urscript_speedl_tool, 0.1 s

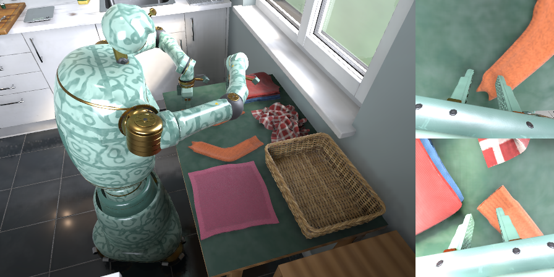R 115 816 993, 1 100 -7, 5 -7 -100, 40. L -102 821 982, -1 100 -7, 5 -7 -100, 40. Base. Camera 840, -1 72 69, 100 2 0

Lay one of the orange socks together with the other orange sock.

speedl(in_tool([0.004, -0.007, 0.028, 0.00, 0.00, 0.00]), a=5) # right
rq_move(162) # right
speedl(in_tool([-0.006, 0.000, 0.017, 0.00, 0.00, 0.00]), a=5) # left
rq_move(163) # left
set_base([0.000, 0.000, 0.00])
